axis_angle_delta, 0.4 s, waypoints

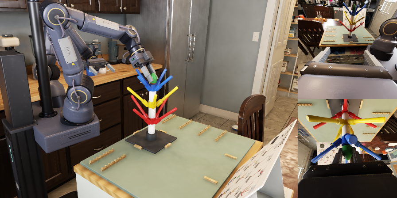R 292 -426 316, 16 -59 -79, 96 27 0, 31. L 332 33 256, 0 -94 -34, -100 0 0, 110. Base. Camera -404 -1168 580, 64 70 -33, 74 -67 2

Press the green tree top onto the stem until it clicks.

right position: -0.1 0.0 -0.2; rotation: 0.35 0.93 -0.09 0.1; gripper: 4.6
left position: 0.0 0.0 0.0
base: 0.0 0.0 0.0
